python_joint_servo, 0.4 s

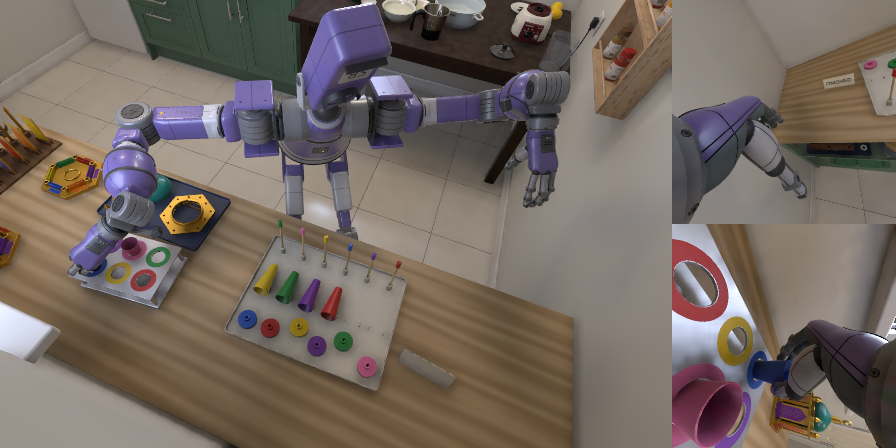R joints 131 100 -95 111 33 -84 27, 385 -643 117, -35 -63 -70, 88 -48 0, 34, tips 15 21 124, 24 69 126, 7 71 125, -10 43 56. L joints 136 91 -54 107 93 -98 16, 413 440 301, 0 0 -100, -100 0 0, 96, tips 15 12 123, 21 -106 124, 4 -106 125, -13 -107 122. Torso joints 265. Base. Camera 904 -128 944, -55 13 -83, 15 99 5
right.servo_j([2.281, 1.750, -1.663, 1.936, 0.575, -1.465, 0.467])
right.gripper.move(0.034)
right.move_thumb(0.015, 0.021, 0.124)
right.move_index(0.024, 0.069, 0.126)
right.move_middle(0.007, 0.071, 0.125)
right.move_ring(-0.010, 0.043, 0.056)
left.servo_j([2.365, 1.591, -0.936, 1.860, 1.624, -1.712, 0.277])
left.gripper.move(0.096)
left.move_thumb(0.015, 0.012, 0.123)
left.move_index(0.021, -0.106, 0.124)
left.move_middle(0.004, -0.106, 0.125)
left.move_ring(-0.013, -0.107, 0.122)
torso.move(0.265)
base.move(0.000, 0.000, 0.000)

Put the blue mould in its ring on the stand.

right.servo_j([2.245, 1.748, -1.696, 1.931, 0.551, -1.425, 0.523])
right.gripper.move(0.019)
right.move_thumb(0.016, 0.034, 0.122)
right.move_index(0.023, 0.063, 0.124)
right.move_middle(0.006, 0.064, 0.123)
